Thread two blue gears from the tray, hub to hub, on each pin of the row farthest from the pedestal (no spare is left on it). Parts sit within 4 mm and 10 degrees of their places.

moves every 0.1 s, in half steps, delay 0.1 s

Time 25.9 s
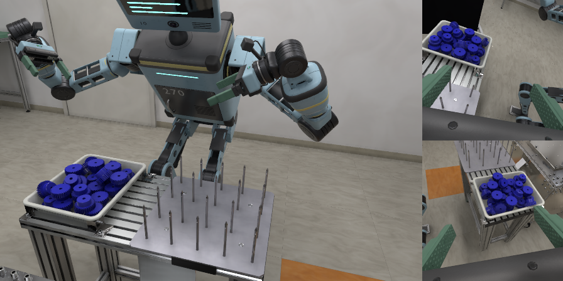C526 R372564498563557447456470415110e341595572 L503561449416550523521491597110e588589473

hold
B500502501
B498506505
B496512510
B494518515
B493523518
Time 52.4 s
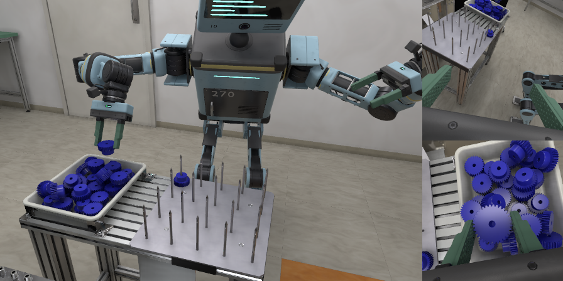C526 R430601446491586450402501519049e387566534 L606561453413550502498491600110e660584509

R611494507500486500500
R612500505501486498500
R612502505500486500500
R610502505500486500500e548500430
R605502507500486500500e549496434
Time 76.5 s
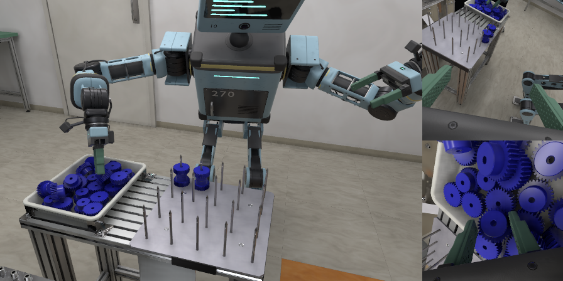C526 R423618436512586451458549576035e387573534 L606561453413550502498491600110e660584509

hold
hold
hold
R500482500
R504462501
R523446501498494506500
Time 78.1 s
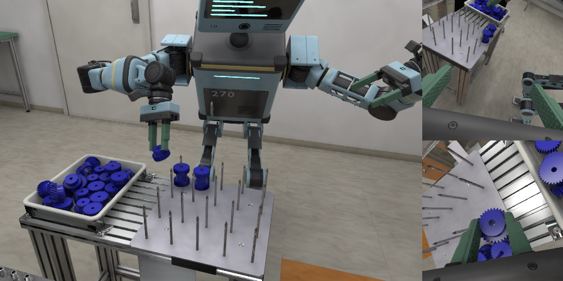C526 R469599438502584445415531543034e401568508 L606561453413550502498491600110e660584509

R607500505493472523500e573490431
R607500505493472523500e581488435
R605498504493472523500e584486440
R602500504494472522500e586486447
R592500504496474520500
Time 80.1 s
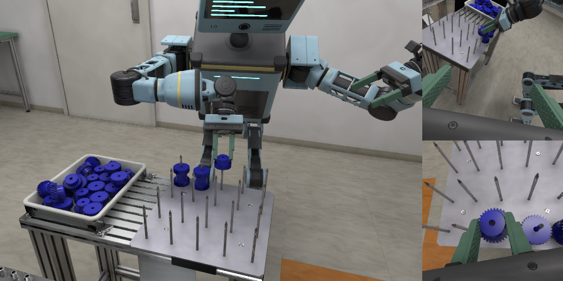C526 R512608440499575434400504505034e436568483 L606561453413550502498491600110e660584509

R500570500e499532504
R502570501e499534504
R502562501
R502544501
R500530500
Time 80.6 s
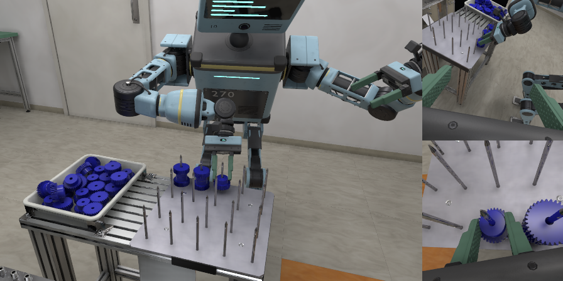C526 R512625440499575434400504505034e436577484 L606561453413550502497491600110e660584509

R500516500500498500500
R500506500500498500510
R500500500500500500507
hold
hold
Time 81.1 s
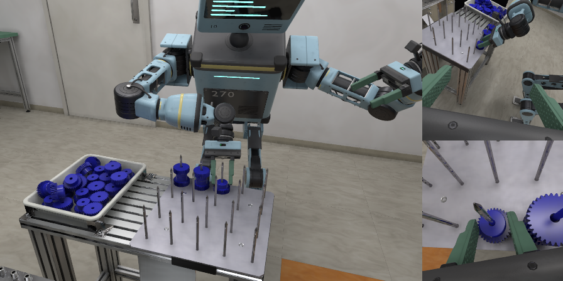C526 R512628440500575434400503505041e436579485 L606561453413550502498491600110e660584509

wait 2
R500486506
R501466514
R500440521
R496424529e493456496
R482416530504500501500e480448501
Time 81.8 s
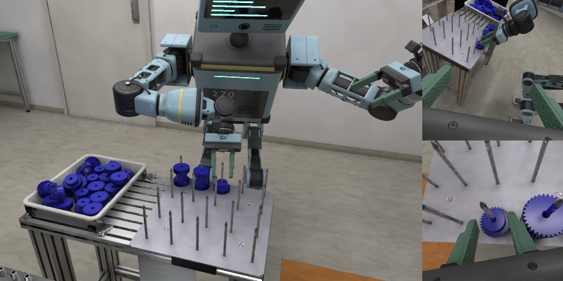C526 R512621443500575434400504505041e436576484 L606561453413550502498491600110e660584509

R462420525507500501518e465452509
R433446510508500499500e437468527
R409476495508500499500e417482544
R397494487507500501500e412492556
R396502486507502501500e415496561
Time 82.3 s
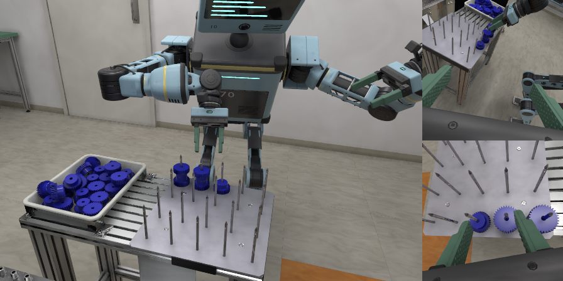C526 R499604448500579438400503504059e422566490 L606561453413550502498491600110e660584509

R396504486507502501500e418498567
R394504485507500501500e431498567
R394504485507500501500e438496568
R396502486507500501500e444496568
R397502484507500501500e452496564
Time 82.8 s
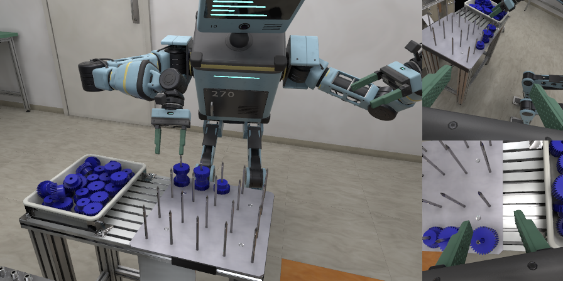C526 R470605443499582443400502505059e401565508 L606561453413550502497491600110e660584509

R397504484507500501500e460496561
R401502485504500501500
R410502488504500501500
R433502489504500501500
R456502493
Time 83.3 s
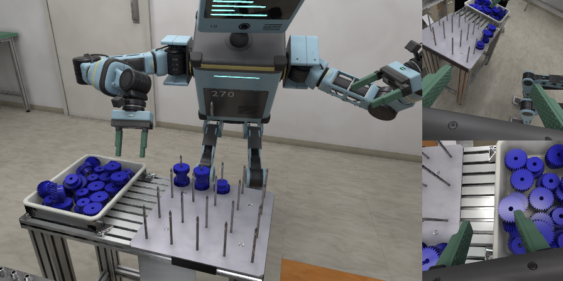C526 R443606439498585448400501505059e391564524 L606561453413550502497491600110e660584509

R479502497
hold
hold
R501512498
R501526496502500501500
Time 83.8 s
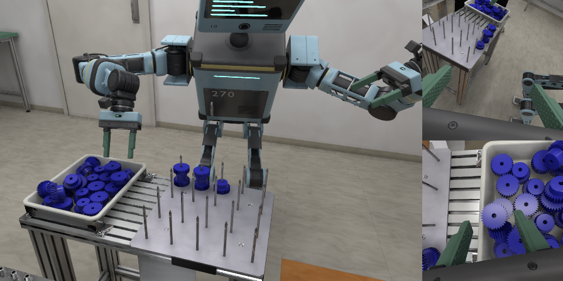C526 R437606438498586449400501505059e389564526 L606561453413550502497491600110e660584509

R501542490
R501552487
R501550487
R499540489e505508491
R499530492
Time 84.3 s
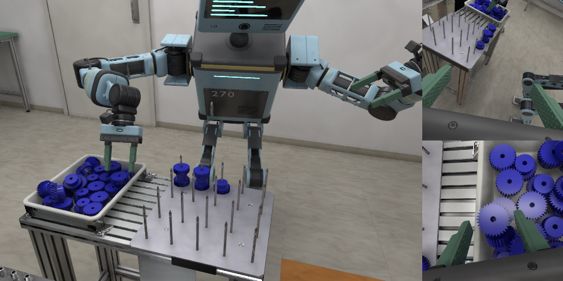C526 R437617436498586449400500505059e391568524 L606561453413550502498491600110e660584509

R500522494
R500514497
hold
hold
R500500500500500500460
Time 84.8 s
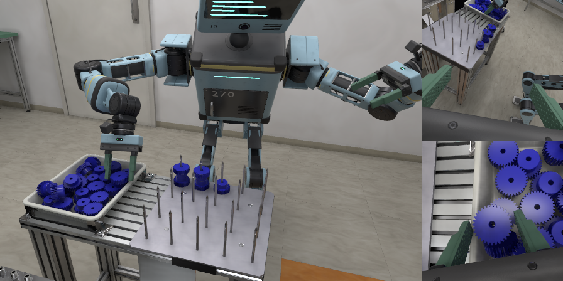C526 R437622434498586449400500505059e391569523 L606561453413550502498491600110e660584509

R500500500500500500460
R500500500500500500460
R500500500500500500490
R500500500500500500490
R500500500500500500490
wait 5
R500484500
R503464500
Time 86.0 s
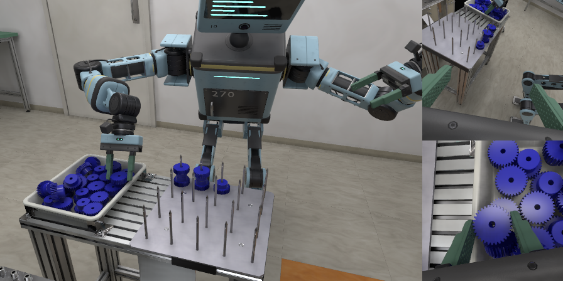C526 R437622434498586449400500505049e391569523 L606561453413550502498491600110e660584509

R520446501500498500500
R541436501500494500500
R567438505500490500500
R585446505500488500500e524476457
R595456506501486498500e529476451
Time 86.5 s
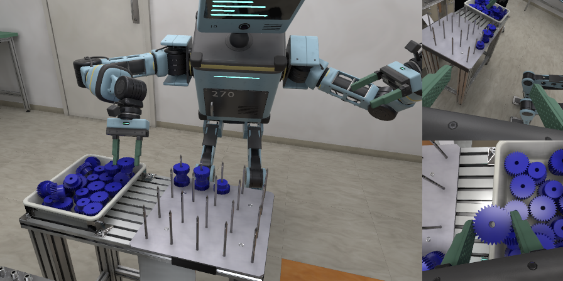C526 R445608435500586449400500500049e393566519 L606561453413550502498491600110e660584509

R600464507501486498500
R603476507500486500500
R605484507500486500500
R607494508500486500500
R607500508500486500500e559492445
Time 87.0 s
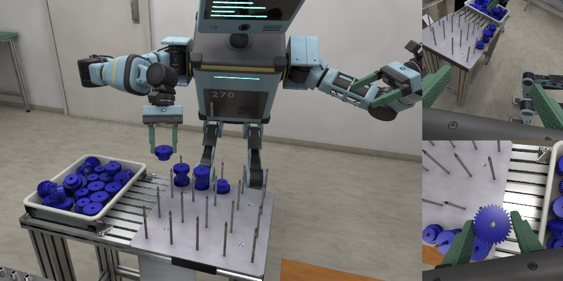C526 R473600437507586450401500487049e404562504 L606561453413550502498491600110e660585509

R605502507501486498500e562492448
R604500508500486497500e563496452
R600502510498486499500e566500454
R590500507500488500500e564498460
R568502504500492500500e548500473
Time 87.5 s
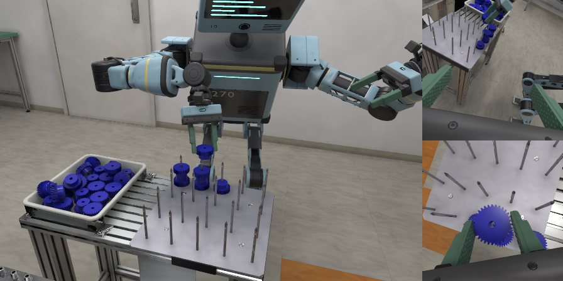C526 R502600440514586451403501475049e421561490 L606561453413550502498491600110e660584509

R544500504498494499500
R521500503
hold
R500500500
hold
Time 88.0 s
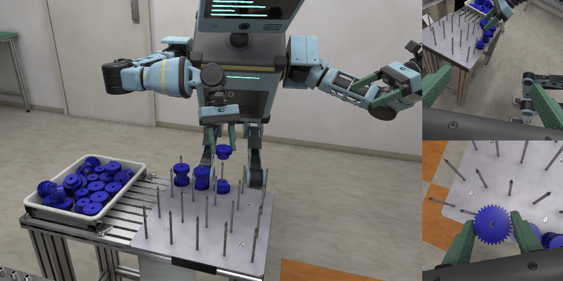C526 R512600441516586452405501470049e429561486 L606561453413550502498491600110e660584509

R500502500
R498510499
R500520497500500503500
R501524498
R502526501500500500500
R500532500
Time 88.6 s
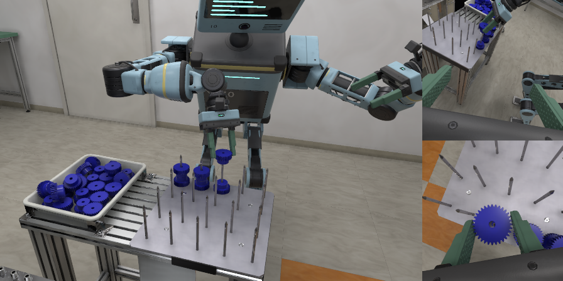C526 R513604440515586452405500470049e430562486 L606561453413550502498491600110e660584509

R500542500
R500558500
R500566500
R500552500e502522501
R500534500
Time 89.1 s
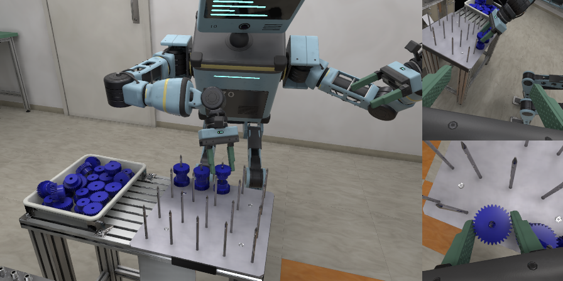C526 R513619440515586452405500470049e430570486 L606561453413550502497491600110e660584509

R500516500
R500508500500500500510
R500502500500500500505
hold
hold
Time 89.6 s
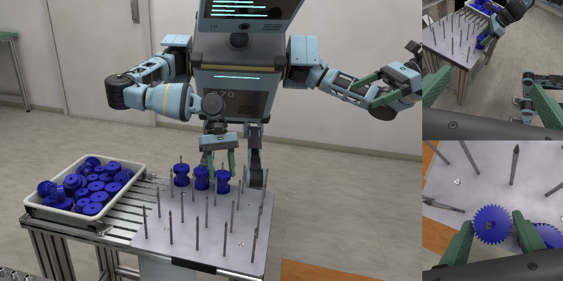C526 R513622440515586452405500470054e430572486 L606561453413550502498491600110e660584509

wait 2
R499484504
R498464509
R492442515500502500500
R484428518502506501500
R460430513503512505500e479452509
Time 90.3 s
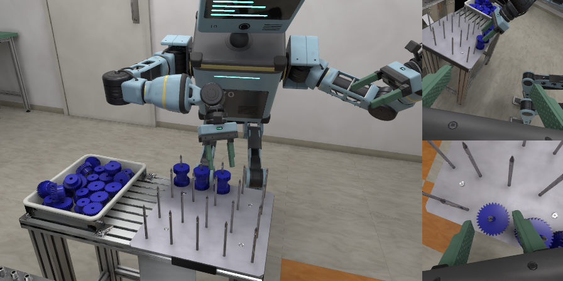C526 R511613443515586452404500471054e428569486 L606561453413550502498491600110e660584509

R431446506505518507491
R408470496506520508500
R397492487508520507500
R395502483506520505500
R394504485505518507500e445494542
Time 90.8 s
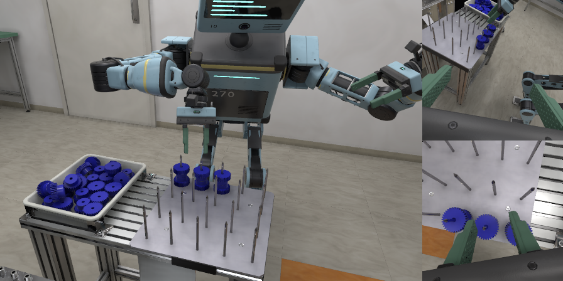C526 R489603442502589455401496487045e418561492 L606561453413550502497491600110e660584509

R394502485505518507500e450492542
R396502486505518507500e457496540
R396502486505518507500e460498540
R393502486505518507500e463498539
R394502487505520507500e468498536
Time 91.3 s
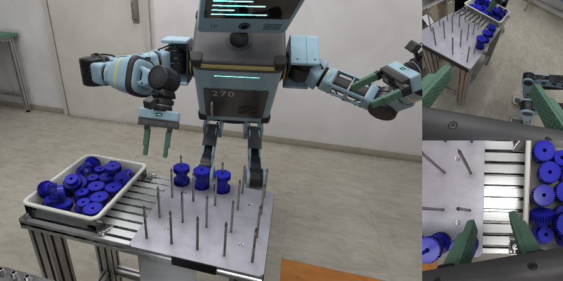C526 R461604438489591459401490504045e405560504 L606561453413550502497491600110e660584509

R396502486505520507500
R396502486503518505500
R394502487503518505500
R394502487505518507500
R397502487505518507500
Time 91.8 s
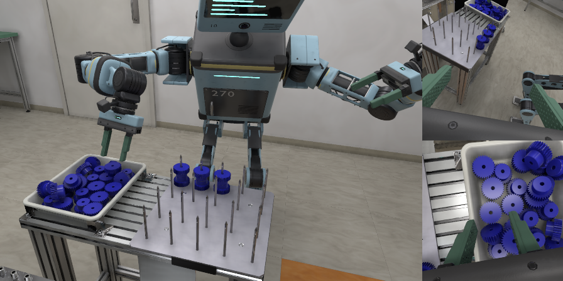C526 R431604434478591466403485521045e397560513 L606561453413550502497491600110e660584509

R403500487505518507500
R410500488503516505500e492492512
R433500492502512504500
R457500494502508504500
R481500497
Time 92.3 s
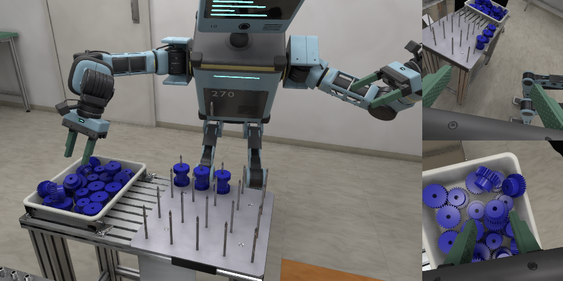C526 R409605431470591473408479534045e395560517 L606561453413550502498491600110e660584509

R496500499
hold
hold
R497518497
R492540493501500498500
R491556492
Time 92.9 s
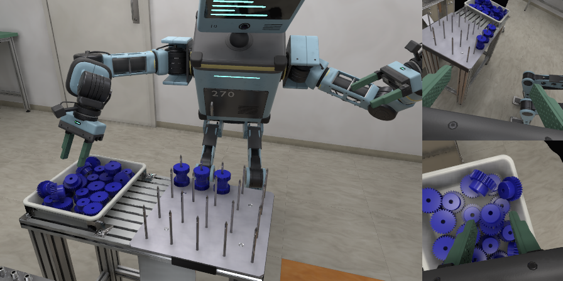C526 R407607431469591473409479534045e395560516 L606561453413550502498491600110e660584509

R492560491
R492550493
R494534495
R497518497
R498508499
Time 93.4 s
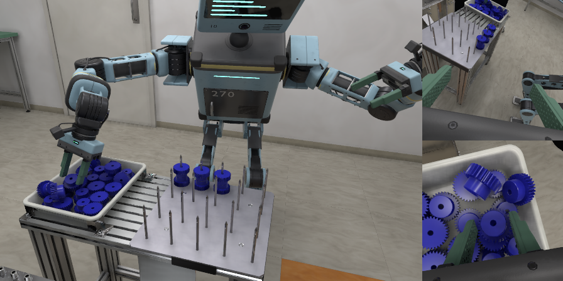C526 R405620428469592474408479534045e396565515 L606561453413550502497491600110e660584509

hold
hold
R500500500500500500460
R500500500500500500460
R500500500500500500461
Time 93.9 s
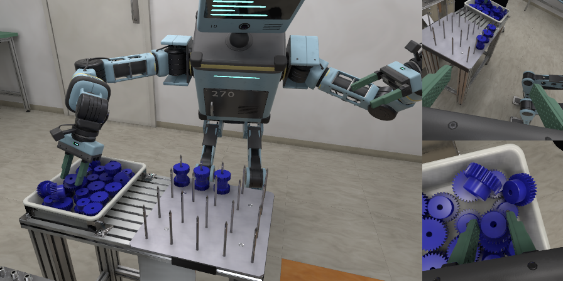C526 R404620428469591474408479534034e396566515 L606561453413550502498491600110e660584509

hold
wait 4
R502484501
R504466501
R523448501498498499500
R546442503496496499500
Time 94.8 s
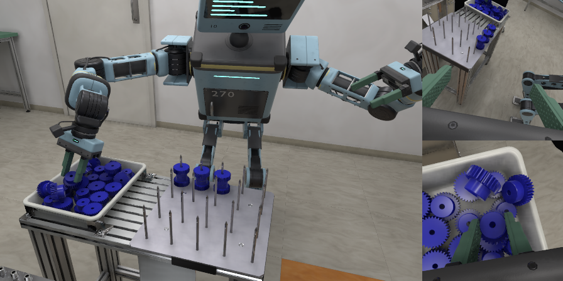C526 R405617429469592474408479534033e396565515 L606561453413550502498491600110e660584509

R571450504494494498500e506478490
R590460504493494496500e510480485
R600466505493492496500
R602468504493492496500
R602472504491492495500
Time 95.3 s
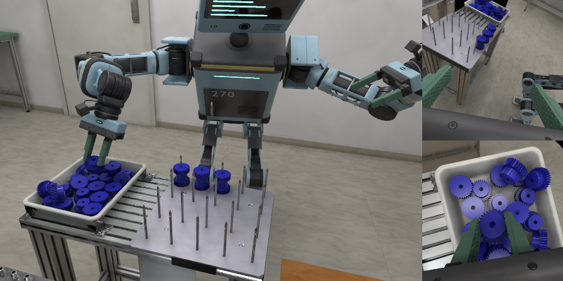C526 R425604430473590467406483530033e398560512 L606561453413550502498491600110e660584509

R604476506491492495500
R604484506493490496500e530490465
R604490506493490496500e536490462
R607496505491492495500e541494459
R607500505491492495500
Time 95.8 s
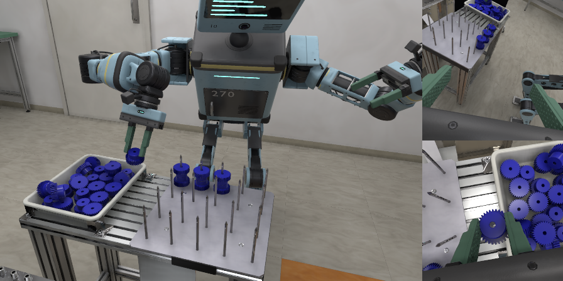C526 R453598431480588458403489523033e405558503 L606561453413550502498491600110e660584509

R605500507493492496500
R605502507493492496500
R607502505490492496500
R607500505490490496500
R605500507491490495500e564498463
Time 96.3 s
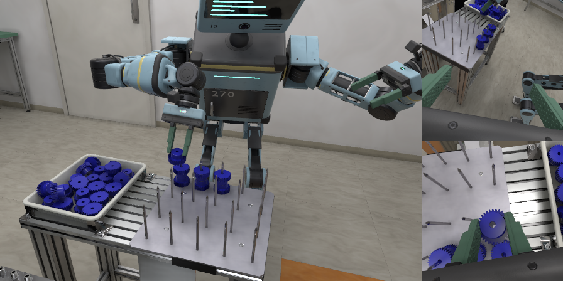C526 R483599433486585450402494517033e420559491 L606561453413550502498491600110e660584509

R605500507491492495500e567496466
R605500507491492495500e577498466
R605502507493492496500
R600500507493492496500
R590500507493492496500
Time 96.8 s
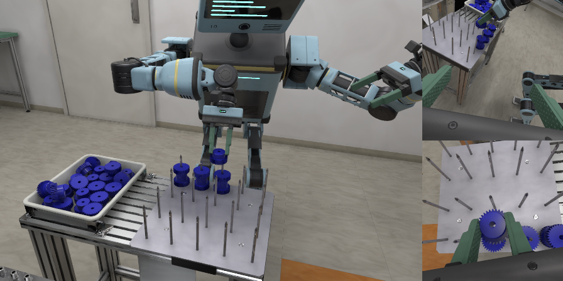C526 R512599435494582442400499509033e440559482 L606561453413550502498491600110e660584509

R568500504494494498500
R546500503496496499500
R521500500
R504500501
hold
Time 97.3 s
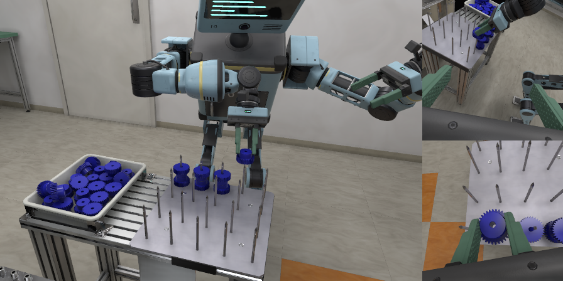C526 R528599436498579439400501505033e453560479 L606561453413550502498491600110e660584509

hold
R501510498498500499500
R500520497497500497500
R498524499
R500524500
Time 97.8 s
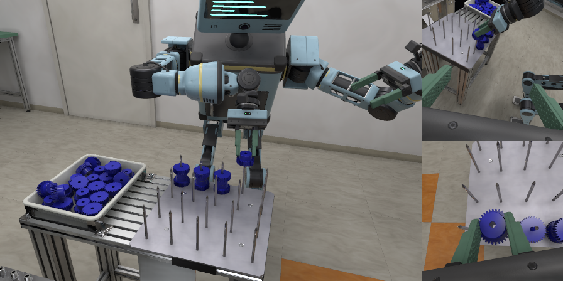C526 R528601436499578438400502505033e452561479 L606561453413550502498491600110e660584509

R500530500
R500542500e503516500
R500558500e502524501
R501570498e504534501
R502574501
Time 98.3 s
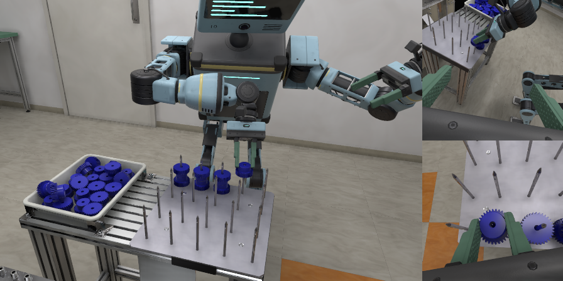C526 R528612436499578438400502505033e452566479 L606561453413550502498491600110e660584509

R502568501
R502548501
R500532500
R500516500
R500508500500500500510
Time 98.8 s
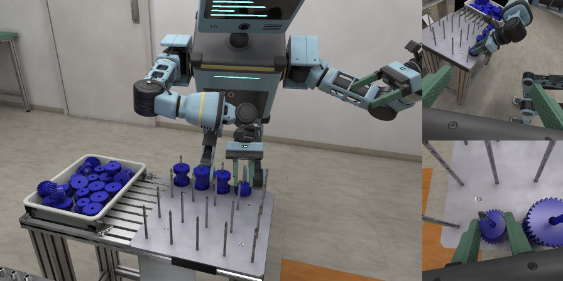C526 R528627436499578438400502505033e453575479 L606561453413550502498491600110e660584509

R500502500500500500508
hold
hold
hold
hold
R500484506
